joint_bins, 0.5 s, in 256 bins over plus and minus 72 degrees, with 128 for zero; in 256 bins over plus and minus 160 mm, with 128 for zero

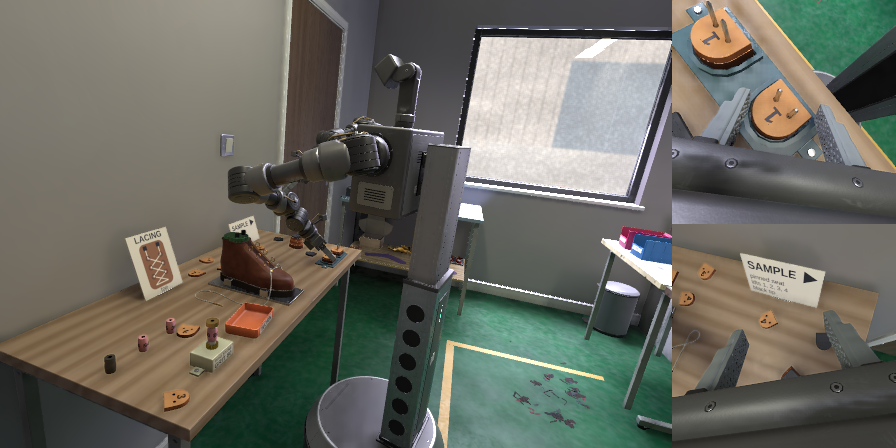R joints 103 29 -109 116 -43 -24 -50, 577 -71 257, 51 43 -74, 64 -76 0, 76. L joints 71 18 -112 107 -36 6 -136, 301 -23 38, -42 -55 -72, -79 61 0, 66. Torso joints 804. Base. Camera -401 1191 544, 47 -84 -26, -85 -51 9

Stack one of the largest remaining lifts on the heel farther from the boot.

128 128 128 128 128 128 128 177 131 130 130 133 127 127 133 171 128 128 128 128
